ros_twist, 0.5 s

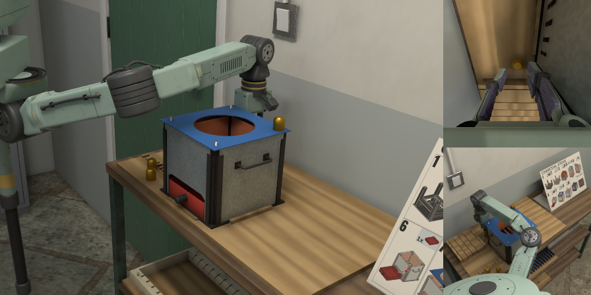R 785 87 90, 0 0 -100, -80 -60 0, 41. Base. Camera 691 -1162 600, 1 92 -39, 100 0 4

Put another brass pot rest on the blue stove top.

twist: {linear: {x: 0.000, y: -0.004, z: -0.088}, angular: {x: 0.00, y: 0.00, z: 0.00}}
gripper: {position: 0.041}
cmd_vel: {linear: {x: 0.000, y: 0.000}, angular: {z: 0.000}}
